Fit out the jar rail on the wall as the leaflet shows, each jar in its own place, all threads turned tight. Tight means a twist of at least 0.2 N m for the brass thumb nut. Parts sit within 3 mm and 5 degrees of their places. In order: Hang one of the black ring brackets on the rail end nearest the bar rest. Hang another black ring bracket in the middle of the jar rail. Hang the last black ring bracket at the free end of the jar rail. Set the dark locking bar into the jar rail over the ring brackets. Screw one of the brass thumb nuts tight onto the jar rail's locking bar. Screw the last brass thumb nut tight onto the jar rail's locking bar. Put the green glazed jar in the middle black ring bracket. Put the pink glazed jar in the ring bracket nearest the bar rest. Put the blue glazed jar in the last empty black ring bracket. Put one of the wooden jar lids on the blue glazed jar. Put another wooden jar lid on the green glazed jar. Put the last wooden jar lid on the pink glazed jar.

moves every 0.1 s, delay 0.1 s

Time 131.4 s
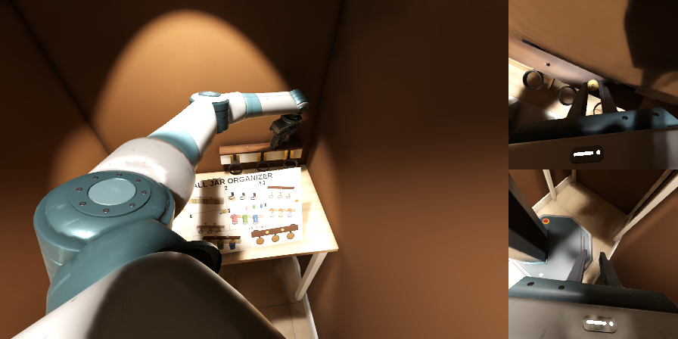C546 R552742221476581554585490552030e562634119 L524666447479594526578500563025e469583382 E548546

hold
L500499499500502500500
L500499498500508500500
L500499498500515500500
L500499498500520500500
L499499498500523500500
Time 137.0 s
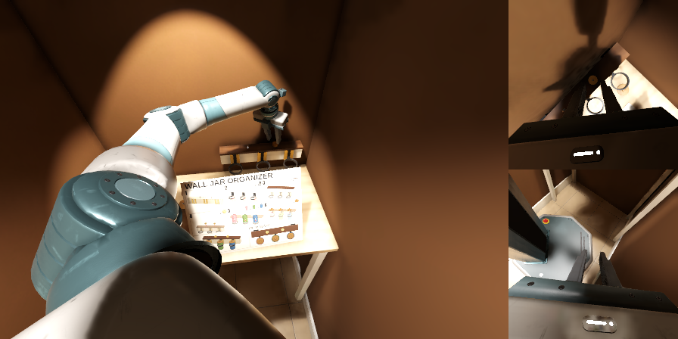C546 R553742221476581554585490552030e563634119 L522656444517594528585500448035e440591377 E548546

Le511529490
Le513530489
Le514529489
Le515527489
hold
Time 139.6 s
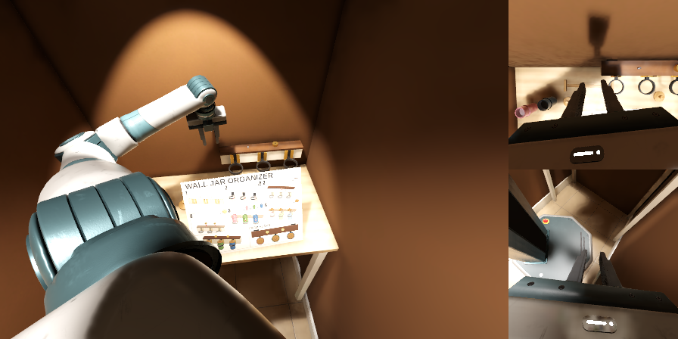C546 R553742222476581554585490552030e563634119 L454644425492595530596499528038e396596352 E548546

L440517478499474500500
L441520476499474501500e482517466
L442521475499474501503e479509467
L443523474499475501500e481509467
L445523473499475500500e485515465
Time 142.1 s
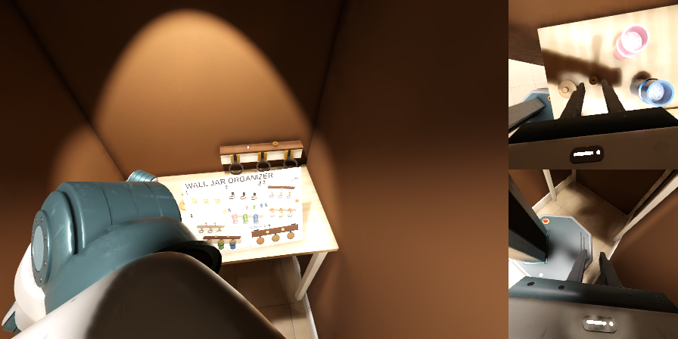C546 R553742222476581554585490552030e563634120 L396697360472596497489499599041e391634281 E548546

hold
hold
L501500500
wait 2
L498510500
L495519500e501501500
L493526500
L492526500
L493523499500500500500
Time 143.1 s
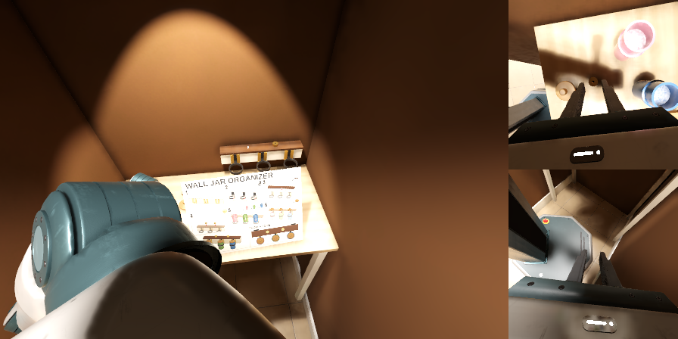C546 R553742222476581554585490552030e563634120 L395701361472596497489500599041e392635281 E548546

L495518499
L497511499
L499505500
hold
hold
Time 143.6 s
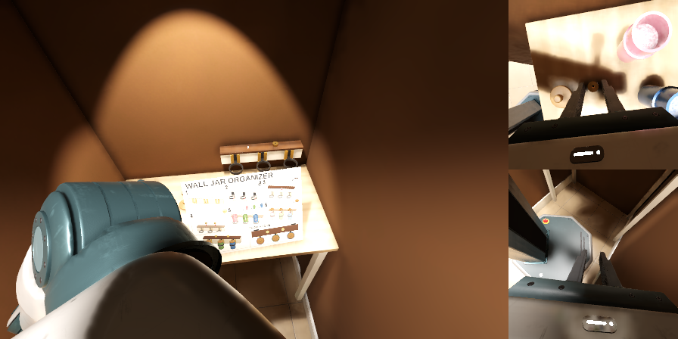C546 R553742222476581554585490552030e563634120 L393708360472596497489500599041e393636280 E548546

hold
L500499500500500500481
hold
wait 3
L501499499500500500496
hold
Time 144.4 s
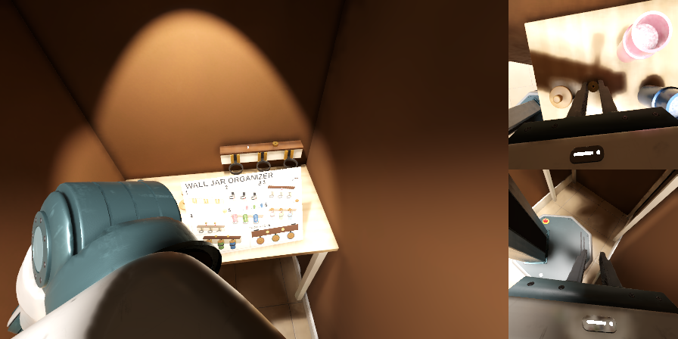C546 R553742222476581554585490552030e563634120 L393708360473596497489500599025e393636280 E548546

hold
L500500500
L500497501500501500500
L503484503500505500500
L507469507500510500500
L516455516500516500500e482483514
L525448525500522500500e480480526
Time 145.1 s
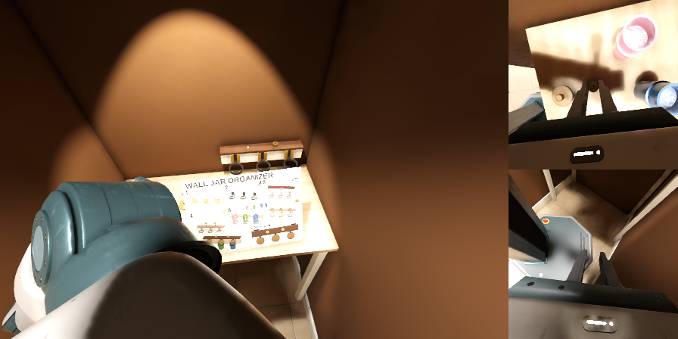C546 R553742222476581554585490552030e563634120 L394703362472596499495500600025e391635280 E548546

L533447534500526500500e481478537
L540450539499529500500
L544454543499532500500
L547458545500534500500
L549461546500535500500
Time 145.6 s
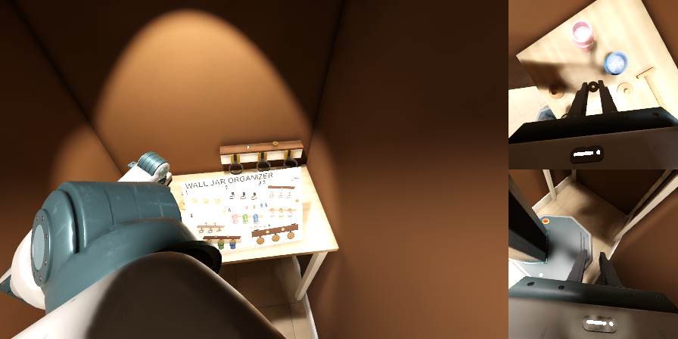C546 R553742222476581554585490552030e563634120 L408683376473596509533500594025e385627294 E548546

L551463547500535500500e498475557
L552465547500535499500e501473559
L553467548500536499500e503471559
L554469547500535499500e508472558
L555470547500535500500e511471558
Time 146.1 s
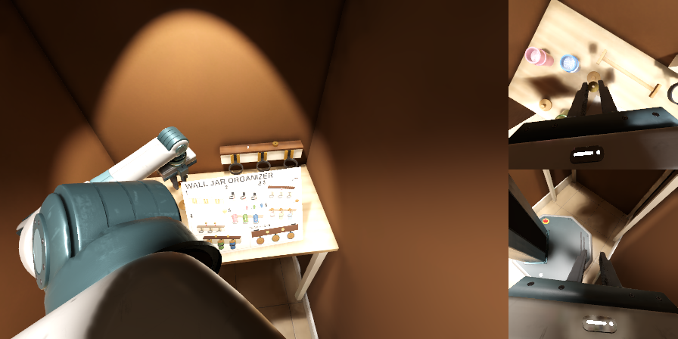C546 R553742222476581554585490552030e563634120 L429669395481596520574500568025e384617317 E548546

L556472547500533500500e515470557
L557475547500532499500e519469556
L559479546500530499500
L560482545501528499500
L557486542501521499500e529471550
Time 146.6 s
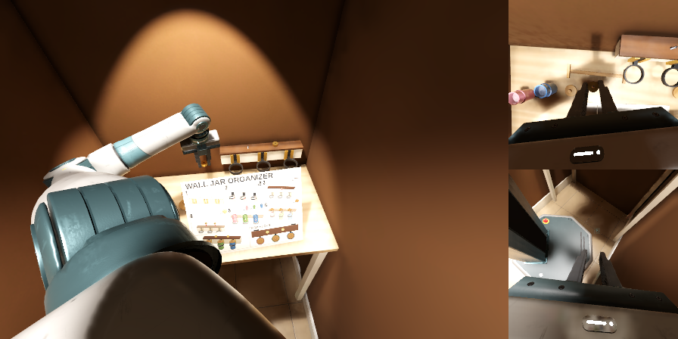C546 R553742222476581554585490552030e563634119 L452660414491596526596501529025e391605341 E548546

L552490538501514499500e532478544
L548493535501509499500e536487538
L546496533e542502531
L546498533
L549501534
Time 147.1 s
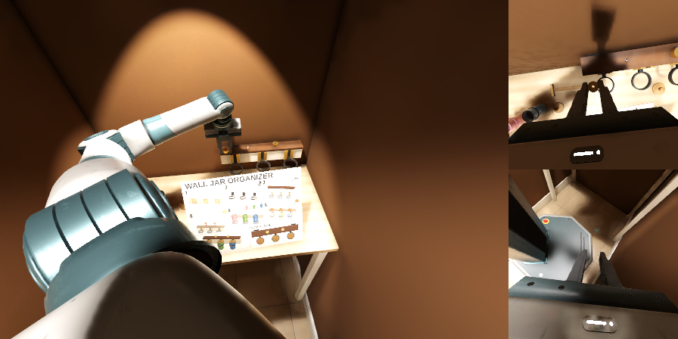C546 R553741222476581554585490552030e563634119 L472657429496596527599501511025e405597359 E548546

L552503536
L550505533
L543507527
L530506518
L517503509
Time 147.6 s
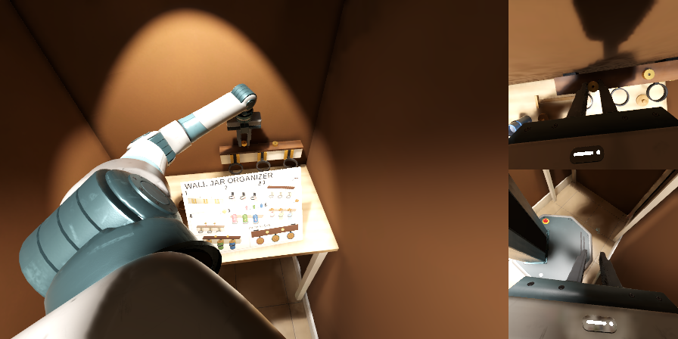C546 R553741221476581554585490552030e562634119 L490659442496596527599501511025e428605367 E548546

hold
hold
hold
hold
hold
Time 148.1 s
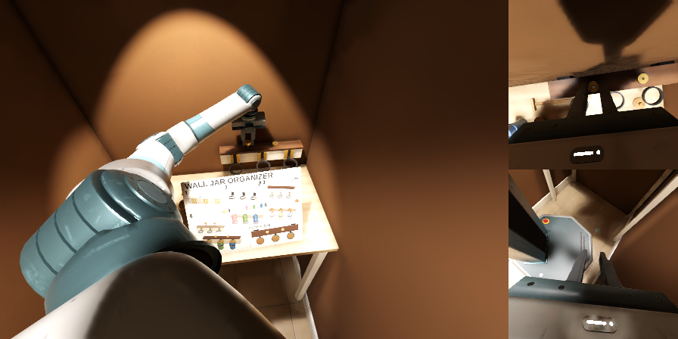C546 R553741222476581554585490552030e563634119 L493660444497596528599500511025e433606368 E548546

L500499498
hold
L499501498
L499502499
L499503499
L499504499
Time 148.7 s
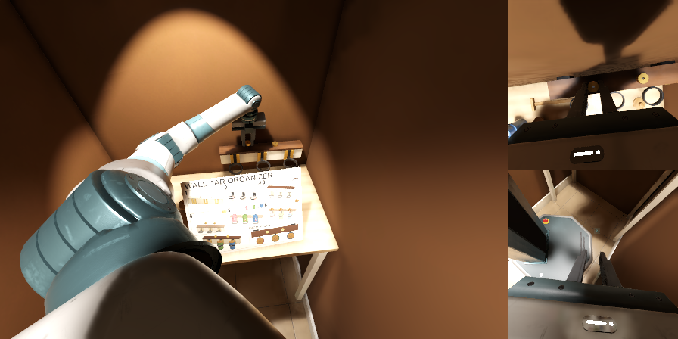C546 R553741222476581554585490552030e563634119 L493661444497596528599500511025e433606368 E548546

L500504499
L500503498
L500502498
hold
hold
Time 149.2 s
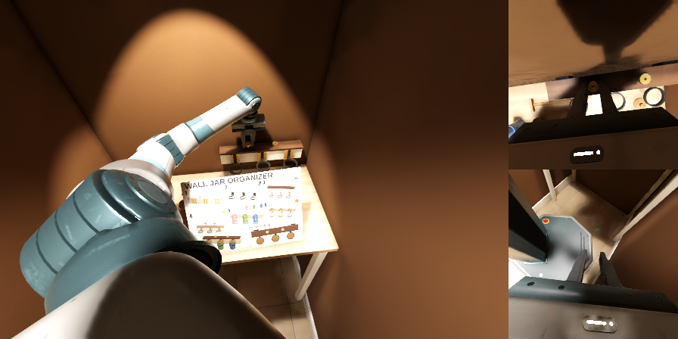C546 R553741222476581554585490552030e563634119 L493663444497596528599500511025e433607367 E548546

hold
L499501498
L499503498500501500500
L500504498499507502500
L500503498499517505500
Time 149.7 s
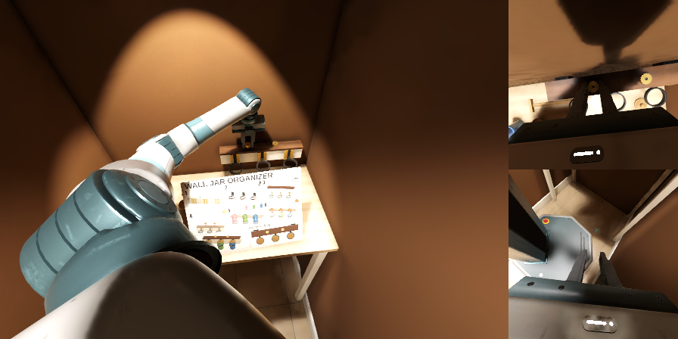C546 R553741221476581554585490552030e563634119 L493664444497596528599500511025e433607367 E548546

L500501498498533509500
L500499498498548514500
L500499498498558517500
L500498498498563519500
L500498498499565519500
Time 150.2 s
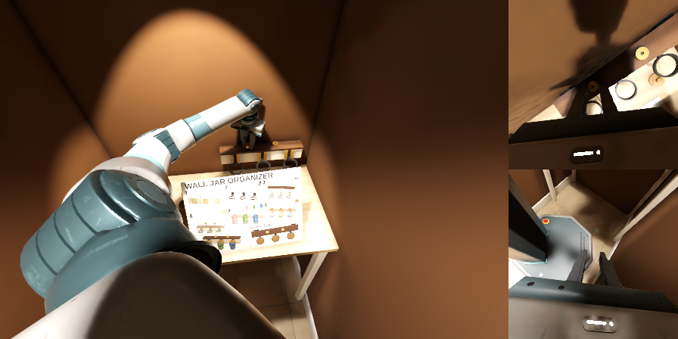C546 R553741221476581554585490552030e563634119 L493665444497596527589514458026e432604369 E548546

L500498498499565519500
L500498498499566519500
L500498497498566519500
L500498497498566519500
L500498497498565519500
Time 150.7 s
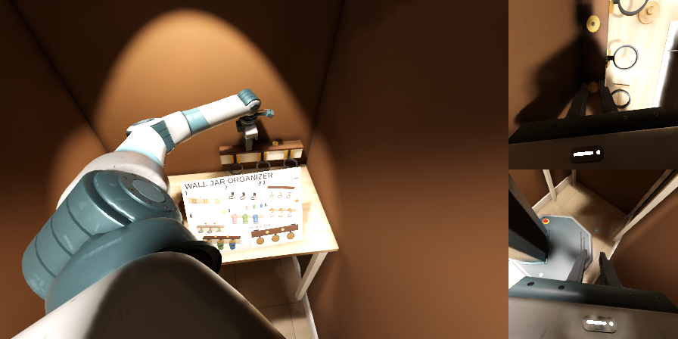C546 R553741221476581554585490552030e563634119 L493665444497596527516527405026e429597371 E548546

L500498497498565519500
L500498497498562518500
L500498497499546513500
L500499497499526507510
L500499497500511503509
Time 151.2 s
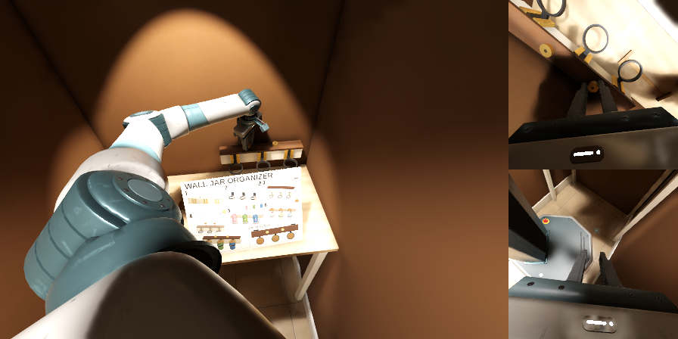C546 R553741221476581554585490552030e563634119 L493665444497596528438520424029e428592373 E548546

L499499498500500501500
L500498499501481495500
L500498499501461489500
L500499499502446484500
L500498499502439482500
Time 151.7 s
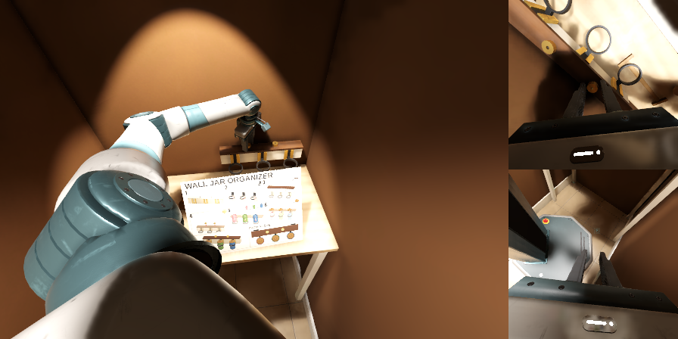C546 R553741222476581554585490552030e563634119 L493665444497596527455523414035e428592373 E548546

L500499498502436482500
L500499499502435482500
L499499499502435482500
L500498499503435482500
L500499498503435482500e505514495
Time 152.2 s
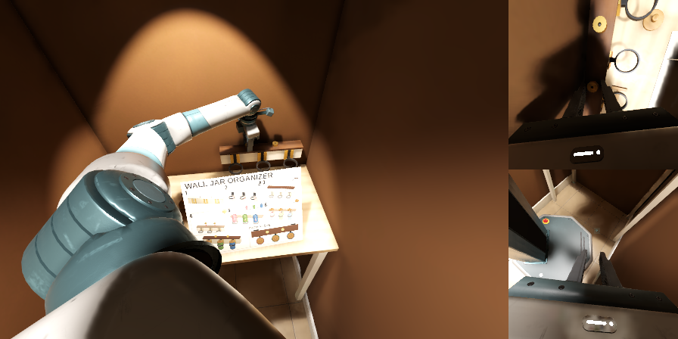C546 R553741222476581554585490552030e563634119 L493665444497596527544526414035e430598371 E548546

L500499499503435481500
L500499499502435481500
L500499498502435481500
L500498499502435482500
L499499498502435482500
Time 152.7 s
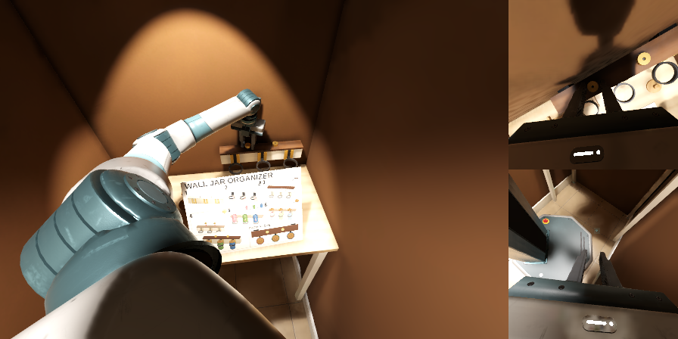C546 R553741222476581554585490552030e563634119 L493665444497596527598507484035e432604369 E548546

L499498499502435482500
L499499499502439483500
L499499498502455488500
hold
hold
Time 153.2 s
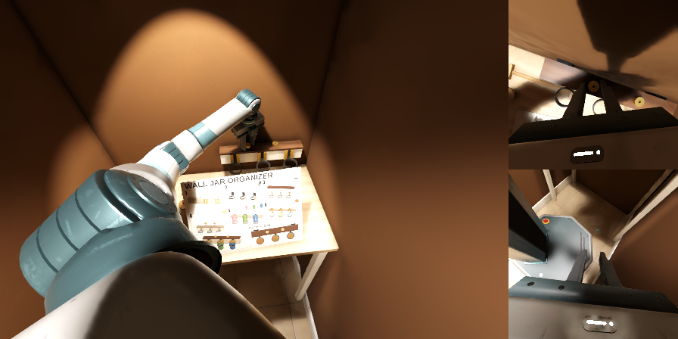C546 R553741222476581554585490552030e563634119 L493665444497596527580486559035e437612365 E548546

L500499499
hold
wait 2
L500498499500500499500
L500498499500500499487
hold
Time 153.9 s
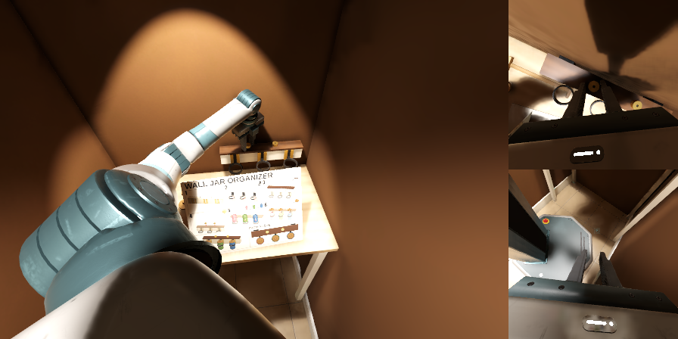C546 R553741222476581554585490552030e563634119 L493665444497596527576485563035e437614365 E548546

L499499498
hold
L499499498500511503495
L499499498499530509500
L499499498499548514500
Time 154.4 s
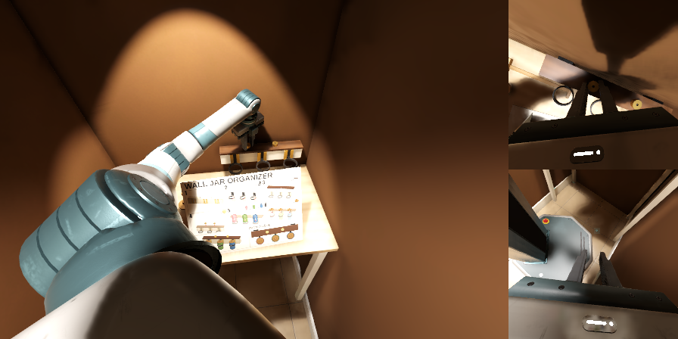C546 R553741222476581554585490552030e563634119 L493665444497596528580486558026e437613365 E548546

L499499498498558517500
L499499498498563518500
L499498498498564519500
L500498498498565519500
L500498499498565520500
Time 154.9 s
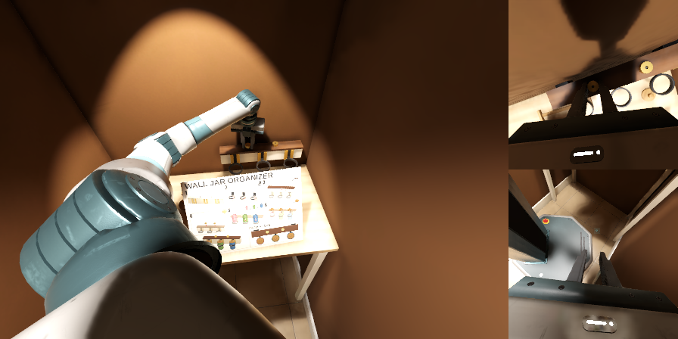C546 R553741221476581554585490552030e563634119 L493665444498596528598507482026e432606368 E548546

L500498499498565520500
L500498499498565519500
L500498498499565519500
L500498498499565518500
L500499498499565518500
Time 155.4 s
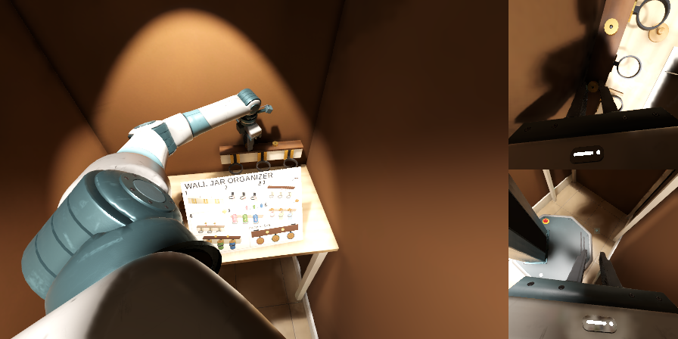C546 R553741221476581554585490552030e563634119 L493665444497596527542526413026e430598371 E548546

L500499497498565519500
L500499497498565519500
L500499497498565519500
L500499497498554516500
L500499497499535510500
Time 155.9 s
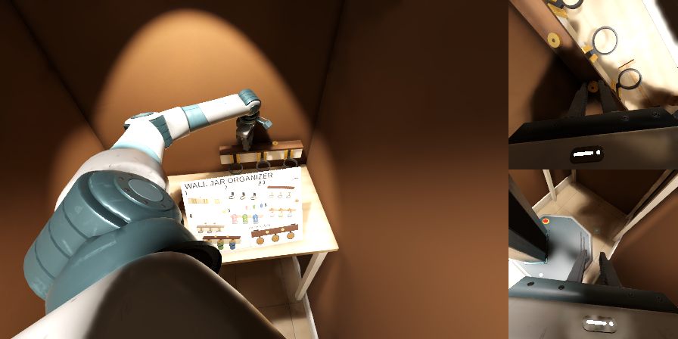C546 R553741221476581554585490552030e563634119 L493665444497596528453523415026e428593373 E548546

L500499497499517505510
L500499498500507502509
L499499497
hold
L499499499500489497500
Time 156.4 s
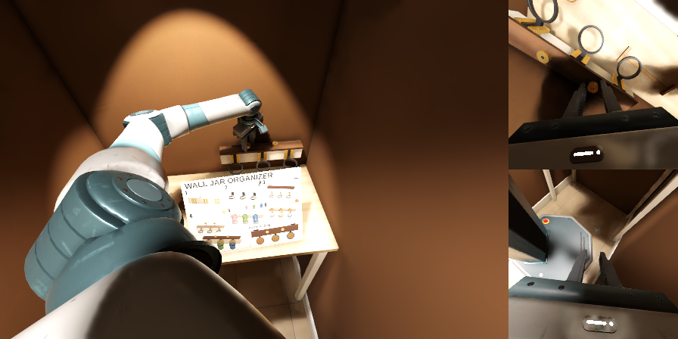C546 R553741222476581554585490552030e563634119 L493665444497596528433518428035e428591374 E548546

L499498499501470491500
L500499499502452486500
L500499499502441483500
L500499499502437482500
L500499499502436482500
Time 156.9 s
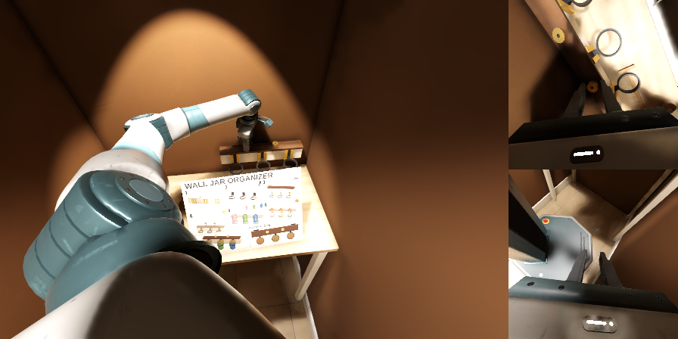C546 R553741222476581554585490552030e563634119 L493665444497596527480526406035e429593373 E548546

L500499499502435482500e504511496
L500499499503435482500
L500499499503435481500
L500499498503435481500
L499499499502435481500
